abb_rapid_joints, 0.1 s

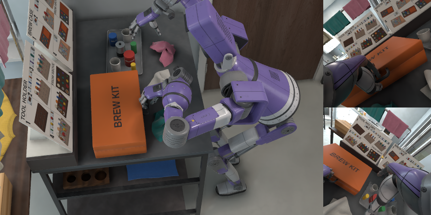R joints 160 54 -71 118 -85 105 -116, 440 -179 1090, 0 0 -100, 100 0 0, 96, tips 15 -12 123, 21 106 124, 4 106 125, -13 107 122. L joints 137 29 -93 139 49 -101 107, 458 25 871, 22 0 -97, -97 0 -22, 14, tips 15 -33 124, 22 -63 125, 4 -59 123, -13 -62 122. Torso joints 247. Base. Camera 524 1233 2507, -6 -58 -81, -99 12 -2
T_ROB_R: MoveAbsJ [160.0,54.5,-71.0,118.0,-84.7,104.9,-116.2], vmax, fine, tool0;
T_ROB_R: g_MoveTo 96.0;
T_ROB_R: Set_thumb [14.9,-12.0,123.1];
T_ROB_R: Set_index [21.1,105.6,124.2];
T_ROB_R: Set_middle [3.9,106.3,125.3];
T_ROB_R: Set_ring [-12.6,106.7,121.6];
T_ROB_L: MoveAbsJ [136.8,29.4,-93.4,139.0,49.2,-100.8,106.8], vmax, fine, tool0;
T_ROB_L: g_MoveTo 13.7;
T_ROB_L: Set_thumb [15.0,-32.7,123.9];
T_ROB_L: Set_index [21.9,-63.4,125.1];
T_ROB_L: Set_middle [4.0,-59.4,122.8];
T_ROB_L: Set_ring [-12.8,-62.5,122.1];
Set_torso [247.3];
Set_base [0.0,0.0,0.0];

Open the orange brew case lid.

T_ROB_R: MoveAbsJ [159.8,54.4,-71.1,117.8,-84.9,104.8,-116.4], vmax, fine, tool0;
T_ROB_L: MoveAbsJ [136.2,29.7,-93.7,138.5,49.1,-99.9,106.3], vmax, fine, tool0;
T_ROB_L: g_MoveTo 27.9;
T_ROB_L: Set_thumb [15.0,-28.3,123.8];
T_ROB_L: Set_index [21.0,-69.3,124.6];
T_ROB_L: Set_middle [4.0,-73.3,125.4];
T_ROB_L: Set_ring [-12.3,-69.7,121.5];
Set_base [0.1,0.0,0.0];
